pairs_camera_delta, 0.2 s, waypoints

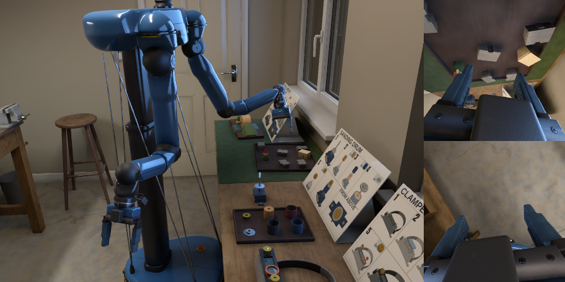R -287 325 1068, -11 99 -4, -95 -9 31, 94. L 382 -52 1838, 8 99 -14, 95 -12 -30, 69. Base. Camera 765, -3 -93 -37

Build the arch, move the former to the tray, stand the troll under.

R: position x=+0 y=+0 z=+0 | L: position x=+4 y=+23 z=+5 rotation rx=+1.3 ry=+1.7 rz=+6.6 | base forward=+0 left=+0 turn_left=+0.0
